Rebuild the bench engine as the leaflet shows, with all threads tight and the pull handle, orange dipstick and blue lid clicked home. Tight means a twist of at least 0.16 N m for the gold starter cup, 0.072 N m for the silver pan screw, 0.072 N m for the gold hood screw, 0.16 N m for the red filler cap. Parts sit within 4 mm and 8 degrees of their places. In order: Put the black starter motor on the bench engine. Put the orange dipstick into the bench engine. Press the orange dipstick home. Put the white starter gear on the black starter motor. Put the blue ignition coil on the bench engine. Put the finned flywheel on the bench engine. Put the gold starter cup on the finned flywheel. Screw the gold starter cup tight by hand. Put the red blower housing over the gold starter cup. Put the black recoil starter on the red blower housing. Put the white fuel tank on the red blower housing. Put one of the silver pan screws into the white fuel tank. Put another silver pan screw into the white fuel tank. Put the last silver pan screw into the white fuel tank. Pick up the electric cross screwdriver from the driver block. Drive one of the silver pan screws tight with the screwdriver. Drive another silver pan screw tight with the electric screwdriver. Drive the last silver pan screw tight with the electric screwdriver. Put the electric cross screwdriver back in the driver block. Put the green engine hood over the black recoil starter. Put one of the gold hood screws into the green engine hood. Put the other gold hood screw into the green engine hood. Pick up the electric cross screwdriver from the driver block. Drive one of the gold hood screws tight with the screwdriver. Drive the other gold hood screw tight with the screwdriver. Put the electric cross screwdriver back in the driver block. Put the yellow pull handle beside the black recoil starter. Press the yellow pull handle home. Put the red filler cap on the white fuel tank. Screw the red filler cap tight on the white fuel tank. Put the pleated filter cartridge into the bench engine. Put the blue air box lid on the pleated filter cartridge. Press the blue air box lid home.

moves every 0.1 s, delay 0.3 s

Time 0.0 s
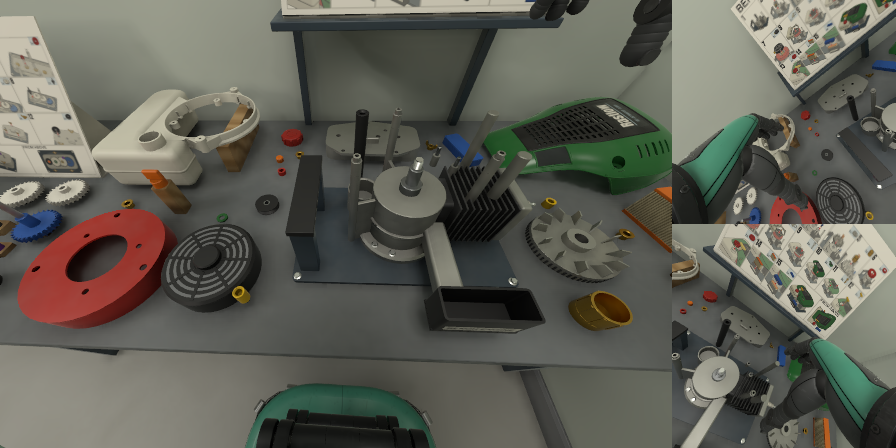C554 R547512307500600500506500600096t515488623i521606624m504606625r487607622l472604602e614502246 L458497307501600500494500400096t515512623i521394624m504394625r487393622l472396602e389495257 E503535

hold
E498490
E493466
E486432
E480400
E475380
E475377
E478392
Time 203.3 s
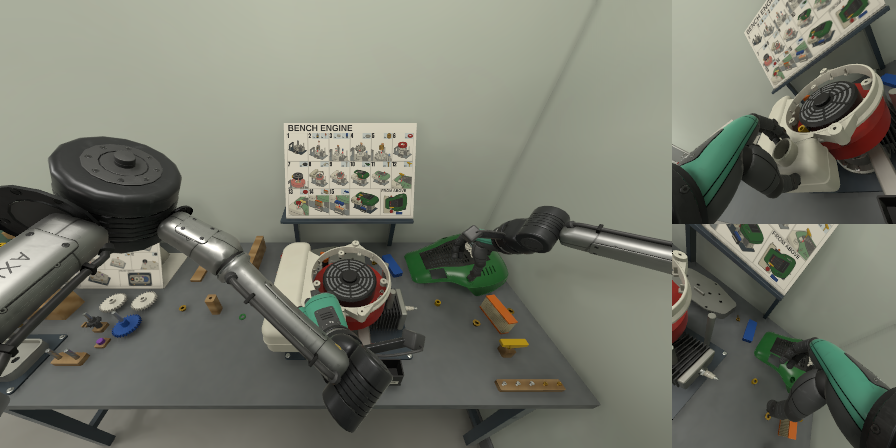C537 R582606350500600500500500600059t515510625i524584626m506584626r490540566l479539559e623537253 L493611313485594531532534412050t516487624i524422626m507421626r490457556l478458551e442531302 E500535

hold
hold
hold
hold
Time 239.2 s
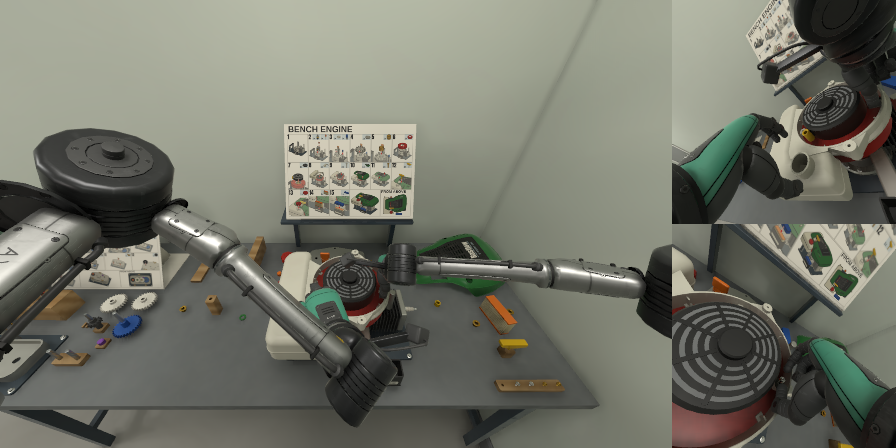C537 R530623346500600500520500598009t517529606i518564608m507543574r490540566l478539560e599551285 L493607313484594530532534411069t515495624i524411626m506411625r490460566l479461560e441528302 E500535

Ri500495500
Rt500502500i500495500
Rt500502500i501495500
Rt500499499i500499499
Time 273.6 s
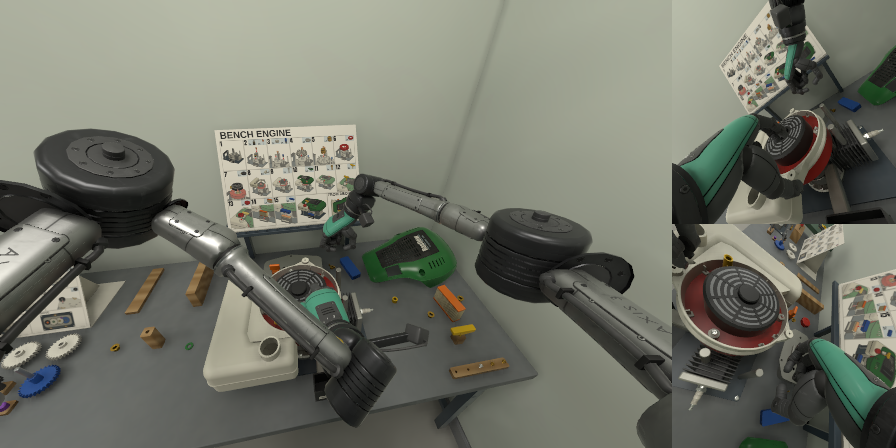C537 R502615371517599503401517504009t518529607i518564608m506543574r490541566l478539559e558550300 L493607313484594530532534411069t515495624i524411626m506411625r490460566l479461560e440528302 E500536

hold
hold
hold
hold
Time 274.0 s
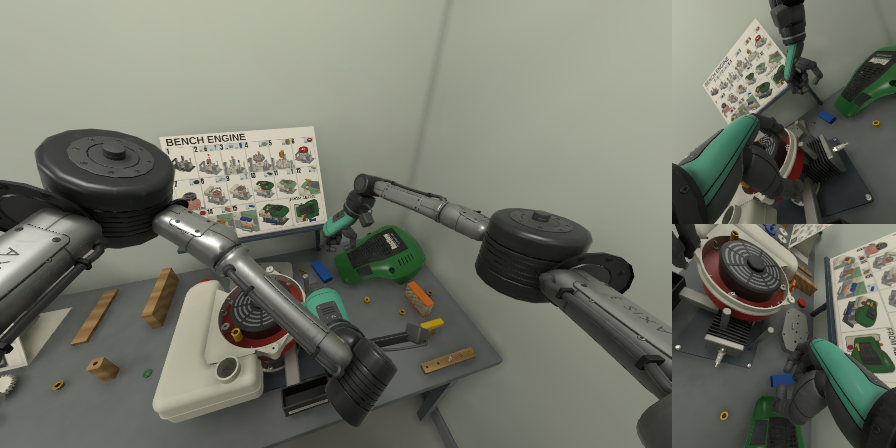C537 R502614371517599503401517504009t518529607i518564608m506543574r490541566l478539559e558550301 L493607313484594530532534411069t515495624i524411626m506411625r490460566l479461560e440528302 E500536

hold
hold
hold
hold
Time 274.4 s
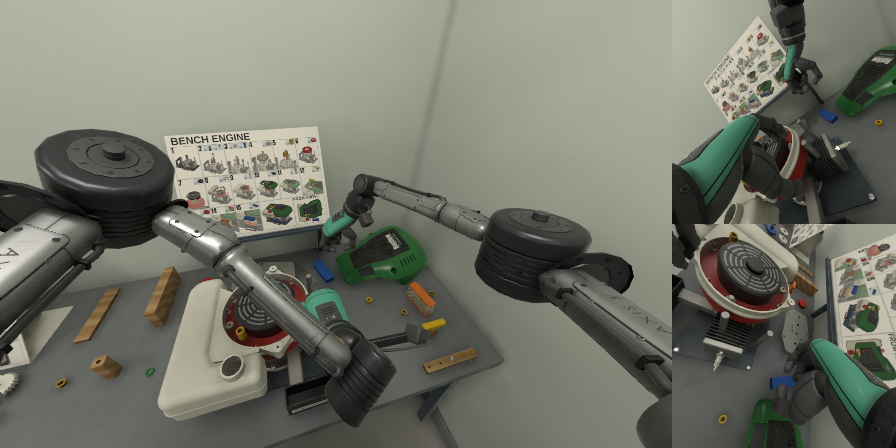C537 R502614371517598503402517504009t518529607i518564608m506543574r490541566l478539559e559550301 L494607313485594530532534411069t515495624i524411626m506411625r490460566l479461560e441528302 E500535

R508505494500498500500
R520511487500495501500
R533518480499490502500
R540522475499486503500
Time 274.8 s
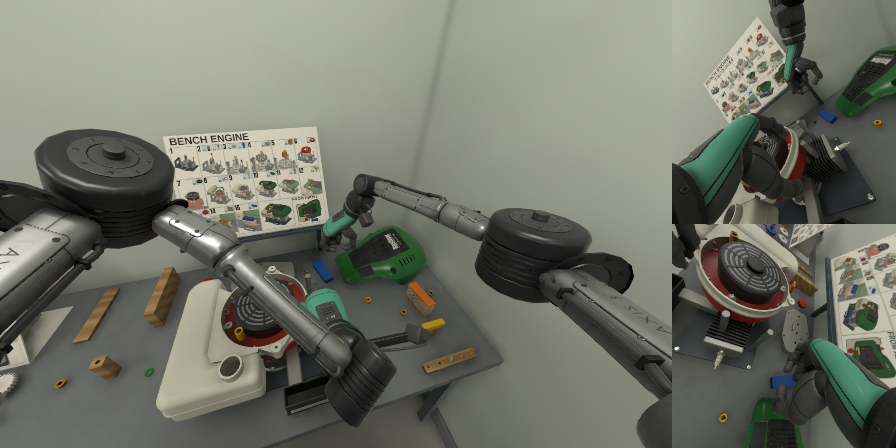C537 R502614371517598503402517504009t518529607i518564608m506543574r490541566l478539559e559550301 L494607313484594530532534411069t515495624i524411626m506411625r490460566l479461560e441528303 E500535

R543525472499483503500
R542524472498483503500e535510484
R542524472498483503500
R542525472498483502500
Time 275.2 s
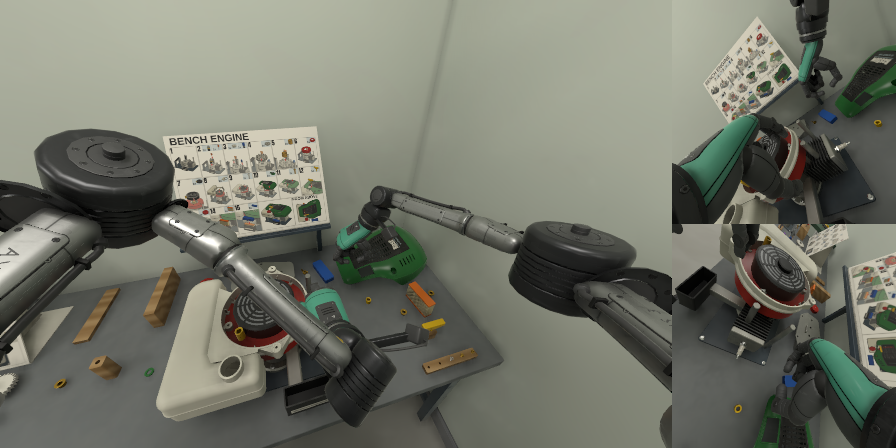C537 R514621364515599505402515491009t518529607i518564608m506543574r490541566l478539559e573554298 L493607313484594530532534411069t515495624i524411626m506411625r490460566l479461560e441528302 E500535

R543526472498483502500
R543525473497483502500
R543524473497483502500
R542524473497483502500e515505487
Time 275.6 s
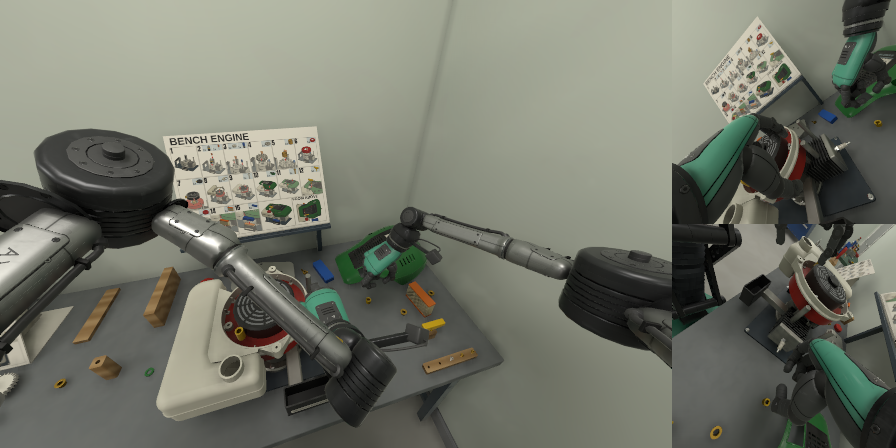C537 R532632352509599506406511466009t518529607i518564608m506543574r490541566l478539559e587559291 L494607313485594530532534411069t515495624i524411626m506411625r490460566l479461560e441528302 E500535

R542525473498482502500e513504488
R543525473498482502500e511505489
R543524473497483502500
R542525473497484501500
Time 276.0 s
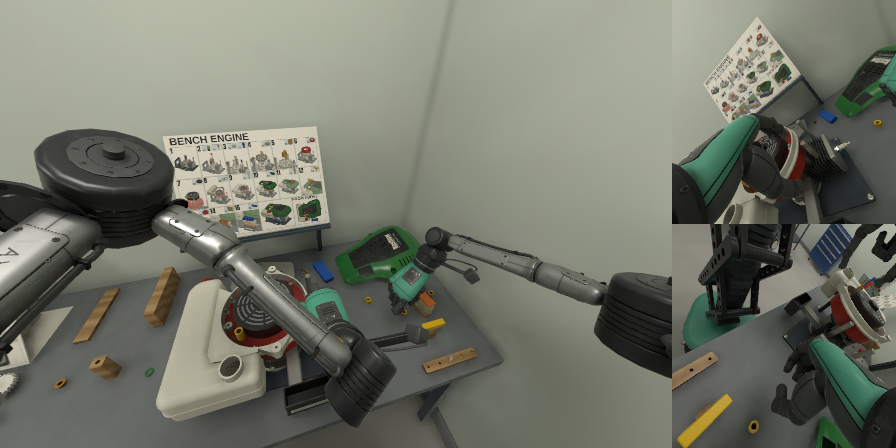C537 R549643340505600505418507444009t518529607i518564608m506543574r490541566l478539559e595563284 L493607313484594530532534411069t515495624i524411626m506411625r490460566l479461560e441528302 E500535

R539523475497485501500
R535520477498487500500
R525514483499491500500
R516509490499495500500
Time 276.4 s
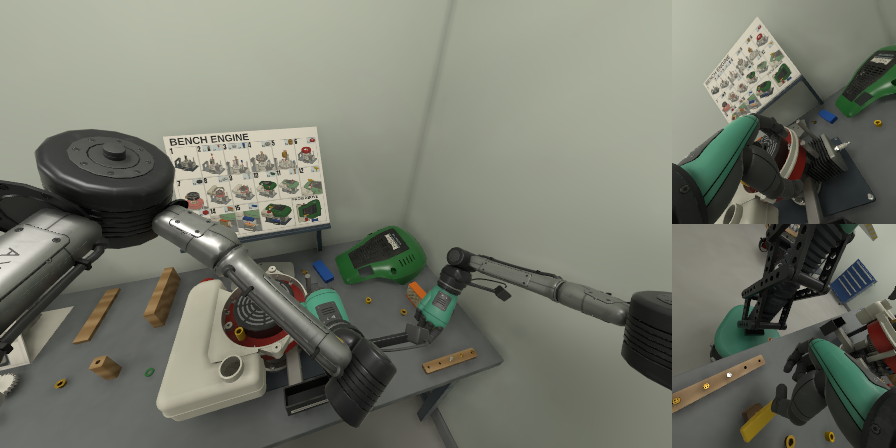C537 R567654329501600503434502425009t518529607i518564608m506543574r490541566l478539559e600565279 L493607313484594530532534411069t515495624i524411626m506411625r490460566l479461560e441528302 E500535

R507504496
R501501499
hold
hold
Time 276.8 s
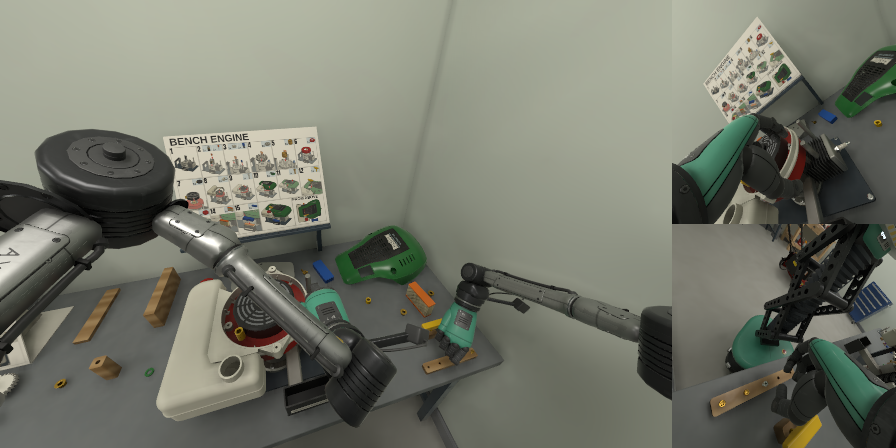C537 R579660321500600500445500416009t518529607i518564608m506543574r490541566l478539559e601567276 L493607313484594530532534411069t515495624i524411626m506411625r490460566l479461560e441528303 E500535

hold
R500506500
R500513500
R500516500
R500514500
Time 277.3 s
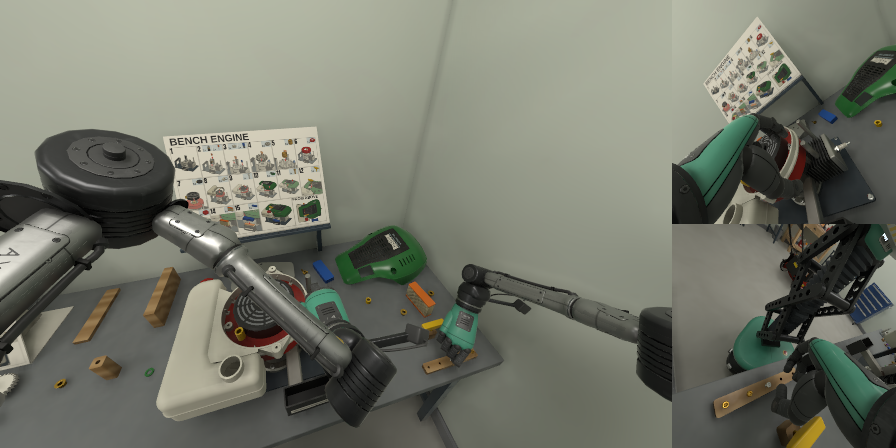C537 R579661321500600500446500416009t518529607i518564608m506543574r490541566l478539559e601568276 L493607313484594530532534411069t515495624i524411626m506411625r490460566l479461560e441528302 E500535

R500508500
hold
hold
hold
